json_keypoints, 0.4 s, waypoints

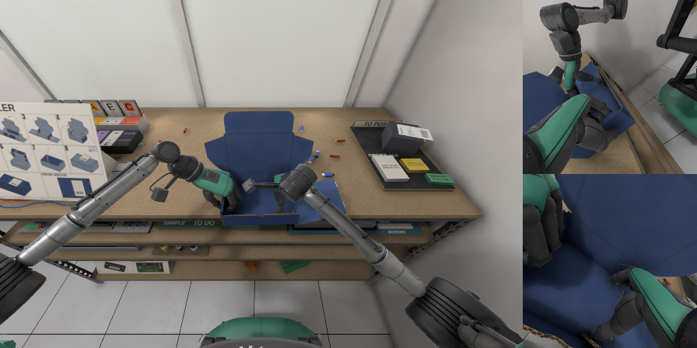R 464 -57 840, -5 0 -100, 100 3 -5, 95, tips 17 -7 124, 21 103 125, 4 101 125, -12 104 122, -28 101 104. L 428 109 863, 0 -4 -100, 6 100 -4, 7, tips 16 -38 123, 22 -60 124, 4 -59 123, -12 -58 120, -28 -62 110. Base. Head 0 42. Camera 119 0 1335, 68 0 -73, 0 -100 0
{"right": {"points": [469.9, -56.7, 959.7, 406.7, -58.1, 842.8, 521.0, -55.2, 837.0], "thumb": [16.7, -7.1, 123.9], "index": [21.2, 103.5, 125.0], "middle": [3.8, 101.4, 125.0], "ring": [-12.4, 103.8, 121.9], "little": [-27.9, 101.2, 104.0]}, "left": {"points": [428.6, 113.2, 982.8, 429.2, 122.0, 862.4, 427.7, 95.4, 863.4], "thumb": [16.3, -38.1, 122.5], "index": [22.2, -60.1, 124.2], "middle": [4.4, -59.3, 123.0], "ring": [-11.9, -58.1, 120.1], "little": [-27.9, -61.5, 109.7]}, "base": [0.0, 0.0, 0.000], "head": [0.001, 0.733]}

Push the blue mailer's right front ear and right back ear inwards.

{"right": {"points": [472.0, -56.6, 951.6, 409.5, -58.3, 835.8, 517.3, -55.1, 828.0], "thumb": [15.4, -0.3, 125.8], "index": [21.2, 98.5, 126.0], "middle": [3.8, 101.3, 126.1], "ring": [-12.3, 103.4, 121.9], "little": [-28.2, 102.8, 103.7]}, "left": {"points": [430.1, 142.2, 978.7, 428.9, 120.4, 860.3, 428.1, 101.1, 865.5], "thumb": [16.1, -63.5, 110.5], "index": [20.5, -42.9, 116.9], "middle": [4.1, -53.1, 120.4], "ring": [-11.4, -54.9, 118.9], "little": [-27.8, -61.9, 109.6]}, "base": [0.3, 0.3, 0.000]}
